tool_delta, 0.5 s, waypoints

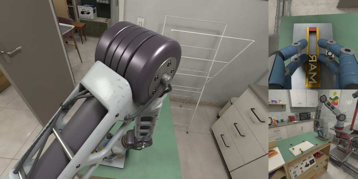R -72 675 268, -61 79 7, 11 0 99, 19, tips 18 -19 146, 18 17 146, -18 19 146, -18 -20 146. Base. Camera 730, 7 68 73, 100 -10 0

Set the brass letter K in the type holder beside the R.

R505500494500500500511t500495501i500507501m500505501r500497500
